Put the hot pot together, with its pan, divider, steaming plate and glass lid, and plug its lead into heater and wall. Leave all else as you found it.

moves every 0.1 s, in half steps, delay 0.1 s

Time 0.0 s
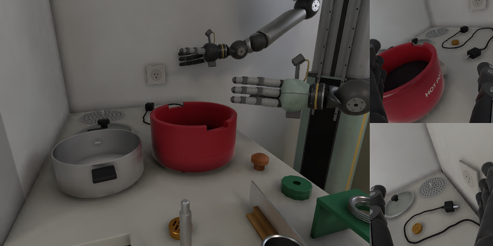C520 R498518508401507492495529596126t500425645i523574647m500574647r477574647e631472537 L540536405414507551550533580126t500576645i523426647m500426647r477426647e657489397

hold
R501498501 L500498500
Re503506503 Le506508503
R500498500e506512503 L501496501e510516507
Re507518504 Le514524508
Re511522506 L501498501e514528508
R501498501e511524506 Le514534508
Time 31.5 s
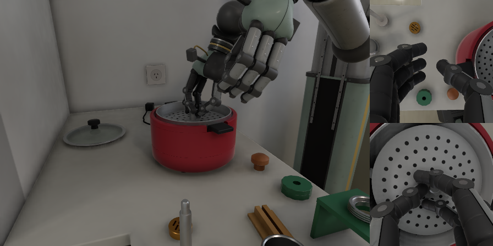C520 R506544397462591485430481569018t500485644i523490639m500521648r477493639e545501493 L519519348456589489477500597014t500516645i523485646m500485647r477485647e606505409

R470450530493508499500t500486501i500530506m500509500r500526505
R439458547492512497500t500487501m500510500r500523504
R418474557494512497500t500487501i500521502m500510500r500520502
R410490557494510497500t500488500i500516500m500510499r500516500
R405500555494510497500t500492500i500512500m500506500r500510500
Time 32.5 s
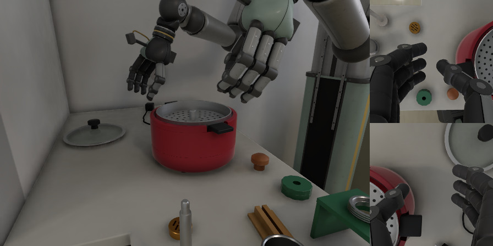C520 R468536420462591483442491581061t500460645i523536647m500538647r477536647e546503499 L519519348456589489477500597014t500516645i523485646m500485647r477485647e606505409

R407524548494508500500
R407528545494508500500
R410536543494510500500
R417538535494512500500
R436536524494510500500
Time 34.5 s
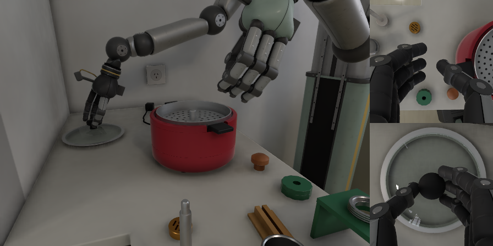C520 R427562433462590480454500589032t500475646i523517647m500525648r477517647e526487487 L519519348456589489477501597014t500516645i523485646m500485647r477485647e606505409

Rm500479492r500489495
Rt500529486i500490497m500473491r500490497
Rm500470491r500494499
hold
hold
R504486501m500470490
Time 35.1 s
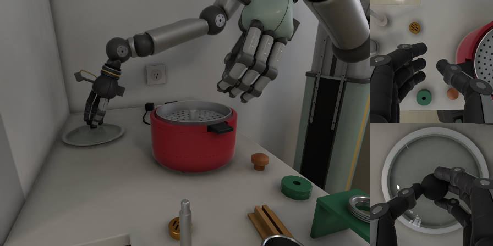C520 R427563433462590481454499589030t500480643i523513644m500528647r477510643e526487487 L519519348456589489477501597014t500516645i523485646m500485647r477485647e606505409

R506470500
R510446496497498500500e509510511
R521426490
R541416484499498501500
R559406474500496500500
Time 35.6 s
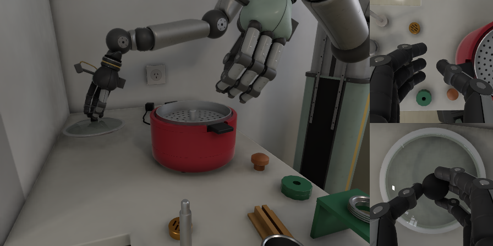C520 R429554433463591480453500588030t500481643i523513644m500529647r477511644e529491490 L519519348456589489477501597014t500516645i523485646m500485647r477485647e606505409

R572410467500494500500
R578420462499494501500t500526487i500490496m500468488r500494497
R583432462500494500500
R586434459500492500500
R590440460500492500500
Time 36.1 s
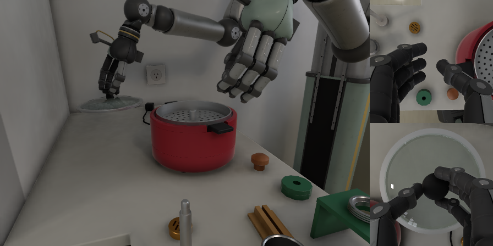C520 R450532423464591478448500586030t500481643i523513644m500529647r477511643e542499491 L519519348456589489477500597014t500516645i523485646m500485647r477485647e606505409

R592446459500492500500
R595450456500492500500
R596454457500492500500
R596460457500492500500
R598466456500492500500t500525488
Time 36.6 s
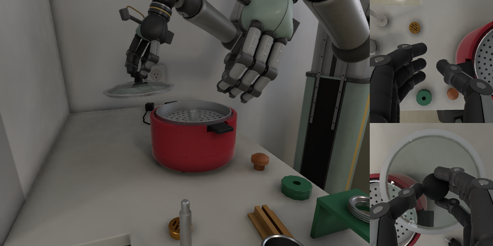C520 R472521413465591476443500582030t500481643i523513644m500529647r477511643e547501491 L519519348456589489477500597014t500516645i523485646m500485647r477485647e606505409

R600474456500490500500
R600482456500488500500
R590500460500488500500
R579516466499488501500
R552528479497488500500
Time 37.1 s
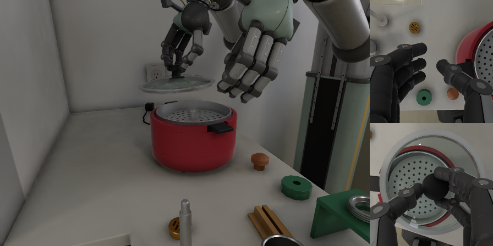C520 R498517401467591473435499576030t500481643i523513644m500529647r477511643e550502492 L519519348456589489477500597014t500516645i523485646m500485647r477485647e606505409

R525530491499492499500
R510520499
R503508503
hold
hold
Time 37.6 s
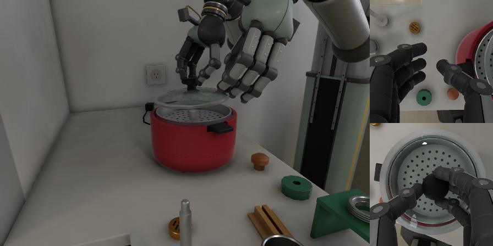C520 R505525397469590471431500573030t500481643i523513644m500529647r477511643e553504493 L519519348456589489477500597014t500516645i523485646m500485647r477485647e606505409

hold
R506500500503500506500
R510508499504500510500
R510512499504500510500
R508514500504500507500t500524489m500467487
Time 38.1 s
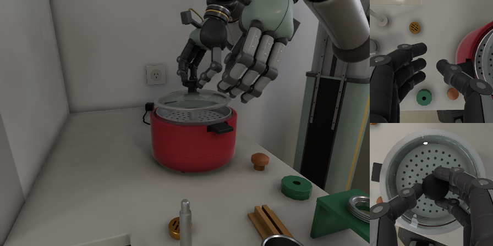C520 R506527397465590473431495573030t500481643i523513644m500529647r477511643e549503496 L519519348456589489477500597014t500516645i523485646m500485647r477485647e606505409

R504516501
R503516503
R504514501
R504510501
R503504503
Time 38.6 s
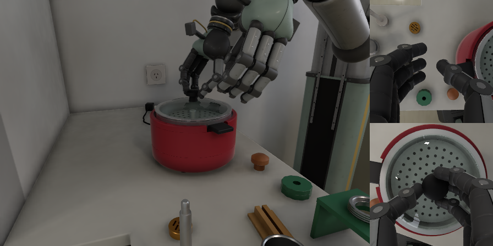C520 R507532396463589474431493572030t500481644i523512644m500529647r477511643e548503497 L519519348456589489477500597014t500516645i523485646m500485647r477485647e606505409

hold
hold
hold
R500504503t500516494i500496498m500472492r500499500
Rt500503503i500513506m500488499r500522508
Rt500476508i500554505m500516504r500554506
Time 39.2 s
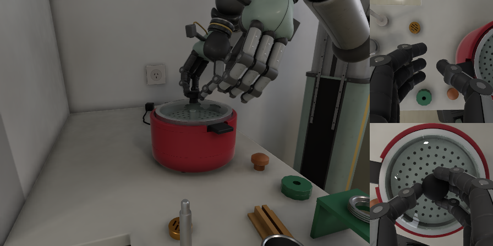C520 R507533396463589474431493572031t500481644i523512644m500529648r477511643e548503497 L519519348456589489477500597014t500516645i523485646m500485647r477485647e606505409

Rt500456505i500579492m500538501r500579493
Rt500453501i500577479r500566486
Rt500460495m500528496r500545480
Rt500477495m500516496r500521486
Rt500487495r500513490
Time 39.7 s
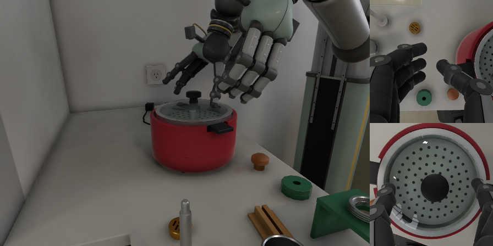C520 R507533396463589474431493572115t500434649i523598633m500566649r477594636e548503497 L519519348456589489477500597014t500516645i523485646m500485647r477485647e606505409

Rt500492497
Rm500502499 L500498503
R497498503t500498499r500501499 L497498503 B499501500
R493498504 L493498504 B498503500
R492498506 L490498507 B496505501
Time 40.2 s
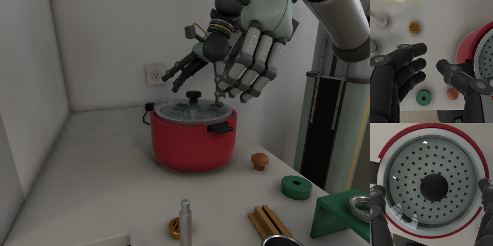C520 R506533397463589474431493572126t500424645i523602629m500573647r477602629e548503497 L519519348456589489477501597014t500516645i523485646m500485647r477485647e606505409

R490498507 L489498509 B495506501
R486496509 L486498509501502501500 B494506501
R482498510 L482498510 B494508502
R479500513 L476498513 B493509502
R476498513 L475498511 B492510501
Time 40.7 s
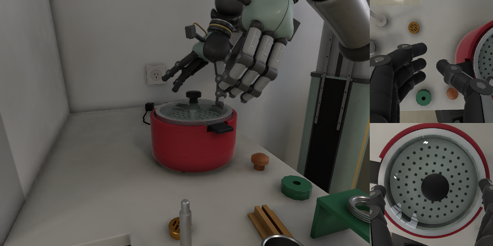C520 R507533396464589474431493572126t500425645i523602629m500574647r477602629e553503496 L519519348456589490477500597014t500516645i523485646m500485647r477485647e609504407

R475496514499502501500 L473498513 B491510502
R473496516 L473496516 B491511502
R472498517 L472498517499502501500 B491512502
R470500516 L470498516 B490512502
R469498514 L469498514 B490512502
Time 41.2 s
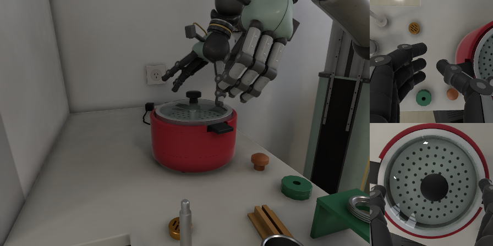C520 R507533396463589473431493572126t500425645i523602629m500574647r477602629e562504493 L519519348455589490478500597014t500516645i523485646m500485647r477485647e615503400

R470498516500502500500 L467498516 B490513502
R472498517 L469498517 B490513502
R472498514 L470498516500502500500 B490512503
R473498516 L472498514 B490511502
R473498516 L472498514 B491511502
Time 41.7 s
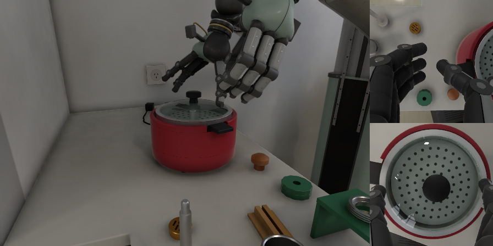C520 R507533396463589473431493572126t500425645i523602629m500574647r477602629e571504488 L519519348456589490477500597014t500516645i523485646m500485647r477485647e619501394

R475498514 L475496514 B492510502
R477498511 L479498513 B493509502
R480500511500502500500 L477500511 B493508501
R486498509 L483498509 B494507501
R486498509 L487498510500502500500 B495506501
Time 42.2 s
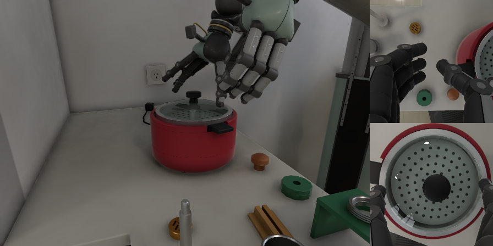C520 R507533396463589474431493572126t500425645i523602629m500574647r477602629e575504485 L519519348456589489477500597014t500516645i523485646m500485647r477485647e622499391

R490498507 L492496508 B497505501
R494498506 L493498504 B498503501
R497498503 B499502500
L500498503
hold
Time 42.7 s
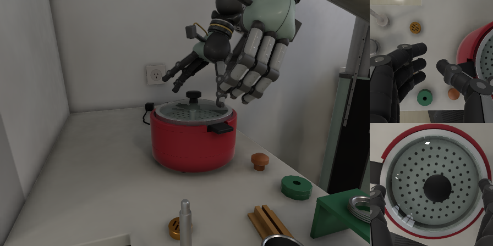C520 R507533396463589474431493572126t500425645i523602629m500574647r477602629e578504484 L519519348456589490478500597014t500516645i523485646m500485647r477485647e623498389

hold
hold
hold
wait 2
Re507500487 L501498501
hold
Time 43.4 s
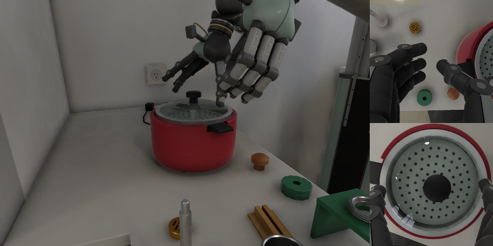C520 R507533396463589474431493572126t500425645i523602629m500574647r477603629e578504484 L519519348456589490478500597014t500516645i523485646m500485647r477485647e623498389

Re507498482
hold
R503498500e506496477
Re507494473
R503494500t500502500m500498500
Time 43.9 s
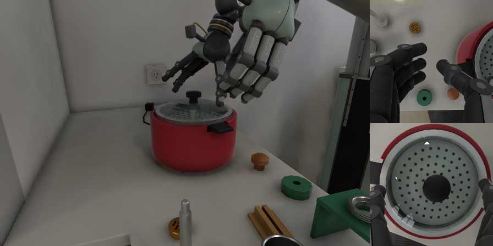C520 R507533396464589473431493572126t500425645i523602629m500574647r477603629e581503478 L519519348456589490478500597014t500516645i523485646m500485647r477485647e623498389

R504484501t500506500m500494500
R506472508t500509500m500491500
R507464518500498500500t500510500m500490500
R509468531501494499500t500510500m500489500
R509480548503488497500t500508500m500489500
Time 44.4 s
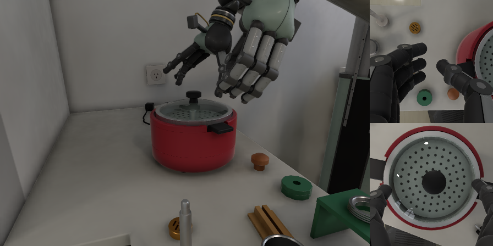C520 R508527398464589473430493571111t500435646i523602629m500563647r477603629e578503480 L519519348456589490478500597014t500516645i523485646m500485647r477485647e623498389

R509494562504484496500t500507500m500489500
R509506568504482496500t500506499m500489499
R506514568504482496500t500506499m500489500
R506518565504484496500t500507499m500489500
R506522565504484496500t500508499m500488500
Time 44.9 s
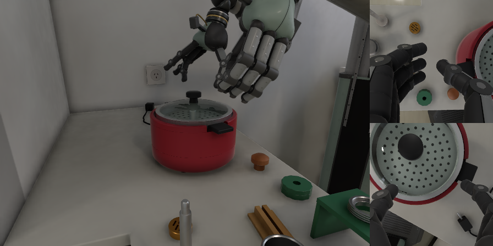C520 R510528415471591471420493559085t500444645i523602629m500547646r477603629e586507487 L519519348456589490478500597014t500516645i523485646m500485647r477485647e623498389

R504524564503482497500t500509500m500489500
R504526564503482497500t500509500m500495500
R503528562504484496500t500509500m500496500
R503530562504484496500t500509500
R504530561504484496500t500509500e516500493
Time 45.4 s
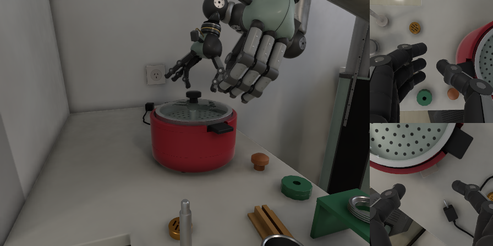C520 R511536433480593470411495545063t500455645i523602629m500536647r477603629e599509486 L519519348456589490478500597014t500516645i523485646m500485647r477485647e623498389

R504530561504484496500t500501500m500496500e510500496
R502532561504482496500t500510499i500497503m500483497r500497503e510500493
R503534559504482496500t500501500i500501500m500499500r500501500e506500494
R503534559503484497500t500503500m500504500e497500503
R502534558504484499500t500501500m500509501r500501499
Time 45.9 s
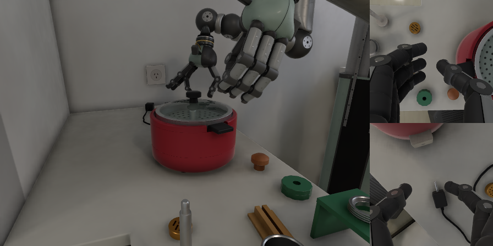C520 R512545449488595470405498530046t500463645i523602630m500527646r477602629e603509483 L519519348456589490478500597014t500516645i523485646m500485647r477485647e623498389

R502534555506484497500t500501500
R501536552504484496500e490500504
R501534547503486497500e487500504
R503530537503490497500
R503524525501492499500
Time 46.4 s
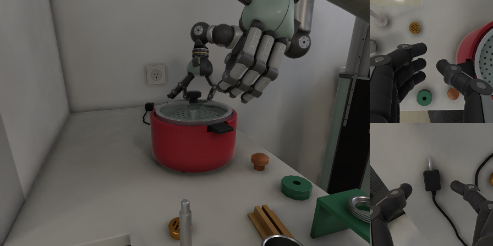C520 R512555463495596472401500516053t500464645i523602630m500534646r477601630e602509484 L519519348456589490478500597014t500516645i523485646m500485647r477485647e623498389

R503516514
R503508506503498500500
hold
R501498501500500500500
hold
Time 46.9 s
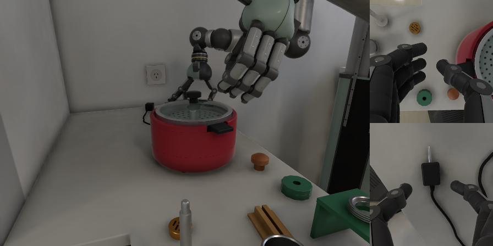C520 R512558466497596473401500513053t500464645i523602630m500534646r477601631e602509484 L519519348456589490478500597014t500516645i523485646m500485647r477485647e623498389

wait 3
R501498499
hold
hold
R501516493511500500500m500499500
R503534486520502497500t500504500m500496500
R504540487517502497500t500507500m500493500
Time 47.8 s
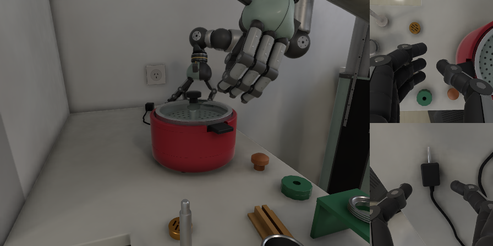C520 R512560465497597475401500513053t500464645i523602630m500534646r477601631e601509485 L519519348456589490478500597014t500516645i523485646m500485647r477485647e623498389

R501536490508500500500t500511500m500490500
R501534493t500512500m500488500
R501530493t500512500m500488500
R501516496t500503499i500501499m500495499r500501499
Rt500513496i500499501m500480493r500499501
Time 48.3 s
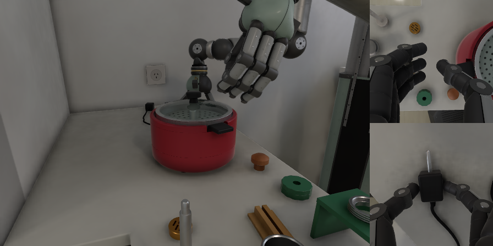C520 R512570463498599484401500514029t500475645i523602630m500522647r477601631e600509487 L519519348456589490478500597014t500516645i523485646m500485647r477485647e623498389

Rt500524489i500496503m500464481r500496503
Rt500532484i500493506m500455472r500494505
Ri500493506m500457473r500493506
Rt500531485i500494505m500456473r500494505
Ri500494505r500494504
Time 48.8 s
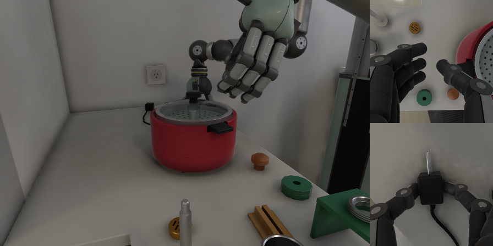C520 R512571463498599484401500514025t500478644i523596635m500520646r477596635e600509486 L519519348456589490478500597014t500516645i523485646m500485647r477485647e623498389

Rr500496503
hold
Ri500497502r500496502
Ri500497502r500498501 L501498504
R501486501 L499498521500498500500
R501472499r500497502 L494498542500496500500
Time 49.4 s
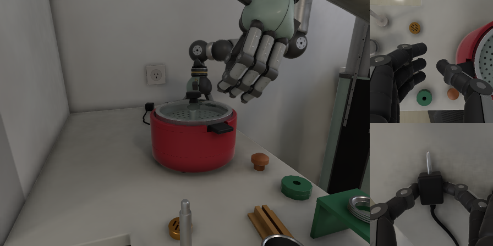C520 R512571463498599484401500514025t500478644i523588640m500520646r477587641e600509487 L519519349456589490477500597014t500516645i523485646m500485647r477485647e623498389

R500464483 L487498566500494500500
R499466462500498500500 L483496582500492500500i500501500
R496484439 L480498593499492501500
R496506428500498500500 L482500595499494501500
R496510434500498500500 L480500593501494501500
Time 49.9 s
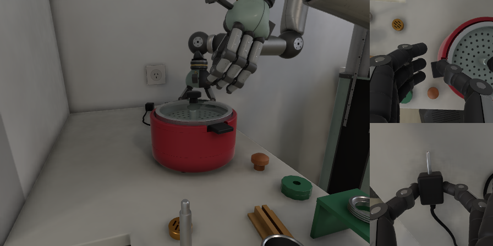C520 R511565453498599484401500513025t500478644i523587641m500520646r477585643e596509486 L514519370456589486471501596014t500516645i523486646m500485647r477485647e624498389

R499506453500498500500 L480500593501494501500
R500502477 L480504593500494500500
L482506583500492500500
L482510564501492501500
R503498500 L486512540501492501500
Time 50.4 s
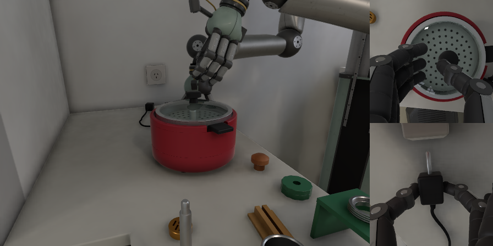C520 R510566444498599484401500511025t500478644i523587641m500520646r477584643e594508483 L509520392457589484466501594014t500516645i523486646m500485647r477485647e619496390

L493510518
hold
L504498499
hold
R501498499 L503500500
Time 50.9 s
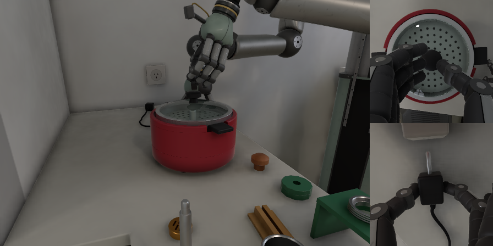C520 R510566444498599484401500511025t500478644i523587641m500520646r477584643e594508483 L507522397457589483462500593014t500516645i523486646m500485647r477485647e617494392

R501498493 L501512501
R501498487 L501522501
R500498486500500503500 L503524503
R500498486 L503522503
R501498484 L504520501
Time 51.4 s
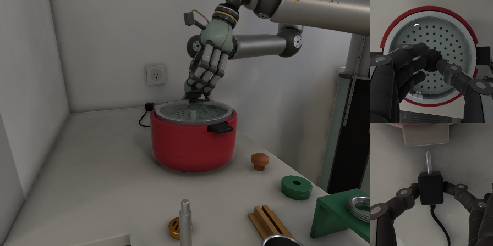C520 R510567442497599484401499511025t500478644i523587641m500520646r477584643e593507482 L506527397457589483462500593014t500516645i523486646m500485647r477485647e618495393

R500498486 L503518500
R500498492 L504520499
hold
hold
R500498489
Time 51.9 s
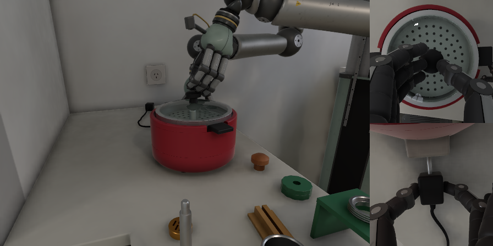C520 R510566439497599484401499512025t500478644i523587641m500520646r477584643e593507481 L506528397456588482462500593013t500517645i523486646m500486645r477485647e618495393

R500498480
R499498476 Lt500499500m500498502
R499498476 Lm500498503
R499498476
R497498475500500500500 Lt500499501
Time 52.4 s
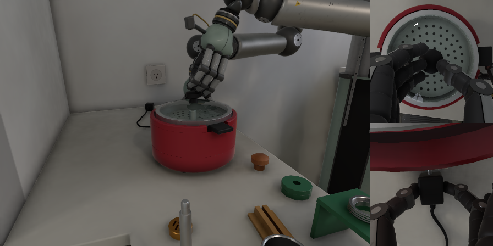C520 R509567435497599484401499512025t500478644i523587641m500520646r477584643e591506478 L506528398456588482462500593013t500516645i523486646m500486645r477485647e618495393

R499498482 Lm500498503
hold
L503518500m500498503
Lt500500499
hold
R501498493
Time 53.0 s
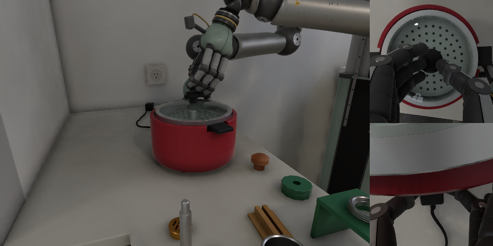C520 R509567433497599484401499512025t500478644i523587641m500520646r477584643e590506478 L506528398456588482462500593012t500515645i523486646m500486646r477485647e618495393

R501498496 Lt500501500
R503498500
R503498503
Lm500497503
R501498501
Lm500496503
hold
Rt500523490m500464481r500501499 L504518499t500502500i500498500m500493503r500498500
R501498499t500508498m500486496r500501500 L504510499t500506500i500494500m500489503r500495500
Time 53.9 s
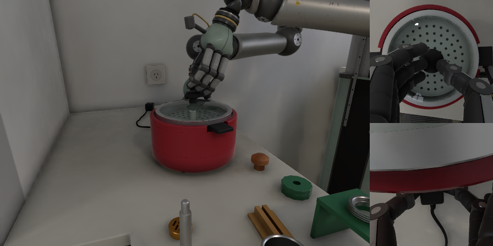C520 R509566434497599484401499512025t500478644i523587641m500521646r477584643e591506478 L506528397456588482462500593012t500516645i523486646m500487646r477485647e618495393

Rt500499500m500500501r500501500 L503502500t500510500i500491500m500484503r500492500
R501498499m500501500r500499500 L503500500t500507500m500482503
L506496497m500482502
Rt500500499m500500499r500501500 L508476497m500495499
Rt500498500m500502500r500505497 L514456491m500504498
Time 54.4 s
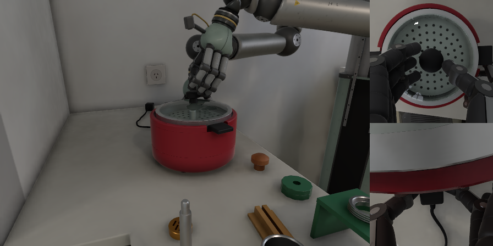C520 R509566434497599484401499512030t500475644i523587641m500523646r477581645e591506478 L507526398457589483462500593037t500524645i523477646m500469649r477478647e618495393

Rt500493500i500505497m500507500r500511493 L521454462m500507498
R501496501t500487501i500508494m500513500r500507496 L528460429m500506499
R500478503i500508494m500511500r500511492 L531472407
R496462510503500500500t500492501i500508494r500510492 L531484398
R479458533507500499500t500497500i500509493 L528492398
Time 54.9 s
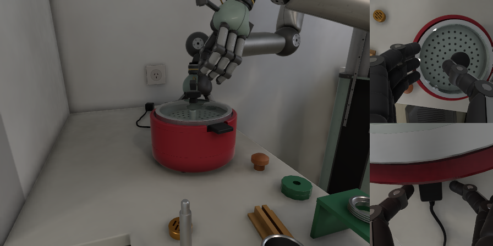C520 R508562434497599485401499512053t500464645i523595635m500534646r477593637e589506481 L514517378457589483462499593030t500525645i523477646m500477647r477477647e622497386

R459462558513498499500t500499500i500507494 L527496397
R448474572518498499500 L522502398
R442482578520498497500r500504497 L518508405
R439486581520498497500i500503497r500505496 L513514425
R439490578520498497500 L507514450
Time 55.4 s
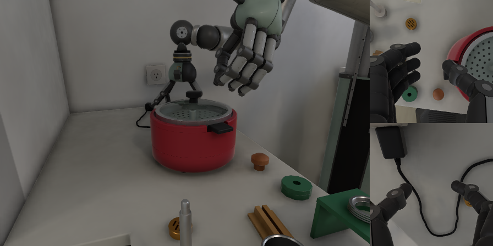C520 R496556451499600499401499510054t500463645i523600632m500535646r477596635e577505489 L518518354457589483463500593030t500525645i523477646m500477647r477477647e625499386

R442494578521498499500r500504496 L504508476
R441494579520498500500r500504497
R442496578518498499500
R439496581521498499500r500504496 L503498500
R441500579521498499500r500502498
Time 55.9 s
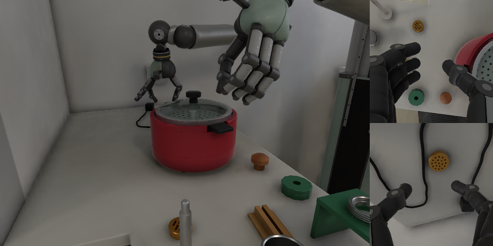C520 R479555473501598517400500508054t500463645i523600632m500535646r477601630e562498496 L519520349457589483462500593030t500525645i523477646m500477647r477477647e625498386

R442502578520498500500
R444504576520498500500
R451506572518498499500
R463508557513498499500
R477510540508498500500
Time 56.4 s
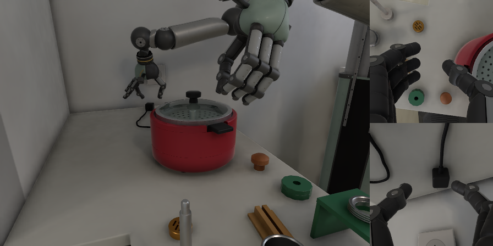C520 R462557495503593536400501506054t500463645i523600632m500535646r477603629e546486498 L519520349457589482462500593030t500525645i523477646m500477647r477477647e625498385

R492506517
hold
hold
R504496499
hold
